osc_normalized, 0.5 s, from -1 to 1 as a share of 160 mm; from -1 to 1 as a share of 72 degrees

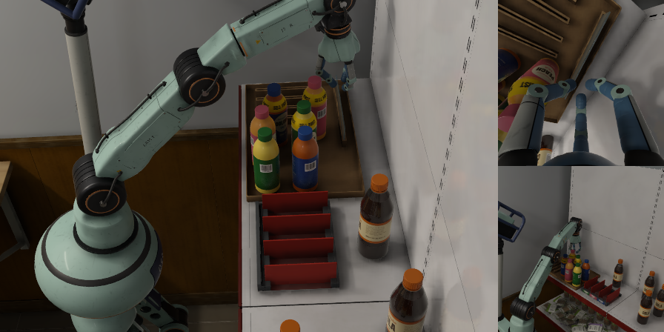R 582 155 133, 9 4 -99, 99 -7 9, 18, tips 0 -17 146, 14 8 146, -15 9 146. Base. Camera 393 -1190 1199, -3 71 -70, 100 -2 -6

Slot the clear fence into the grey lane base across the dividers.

[0.030, 0.074, -0.253, -0.036, 0.042, 0.032, 0.75, 0.000, 0.000, 0.000, 0.000, 0.000, 0.000, 0.000, 0.000, 0.000, 0.000, 0.000, 0.000]
